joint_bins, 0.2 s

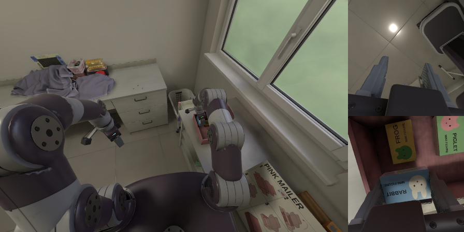R joints 6 55 22 65 -23 38 100, 547 -297 78, 1 -24 -97, -100 -3 0, 73. L joints 8 -8 29 115 0 44 -57, 338 227 294, 0 0 -100, -77 -64 0, 60. Torso joints 721. Base. Camera 17 -11 840, 61 -9 -78, -14 -99 0

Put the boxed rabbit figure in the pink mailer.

128 142 130 119 123 121 134 194 128 128 128 128 128 128 128 162 128 128 128 128
